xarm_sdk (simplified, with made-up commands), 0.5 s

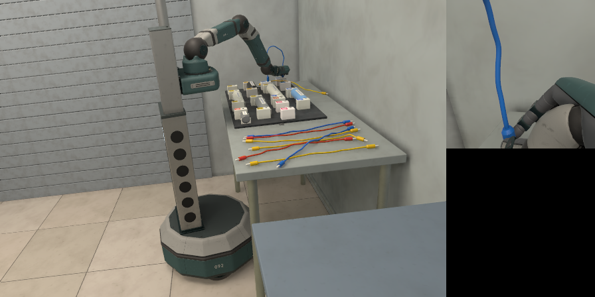R 674 471 885, 24 79 -57, 97 -15 19, 0, tips 19 38 124, 16 59 125, 7 45 63. Base. Camera -168 -1700 1371, 16 91 -39, 97 -22 -10
arm.set_servo_cartesian([673.8, 470.9, 884.9, 161.6, -52.9, 96.0])
arm.set_gripper_position(0)
arm.move_thumb(19.0, 38.3, 123.8)
arm.move_index(15.7, 58.9, 125.2)
arm.move_middle(6.7, 44.8, 63.1)
base.move(0.0, 0.0, 0.0)

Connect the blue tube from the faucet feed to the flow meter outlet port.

arm.set_servo_cartesian([673.7, 470.8, 881.9, 162.4, -52.5, 95.4])
arm.move_thumb(17.0, 66.3, 110.8)
arm.move_index(22.2, 28.1, 109.3)
arm.move_middle(6.7, 44.9, 63.2)
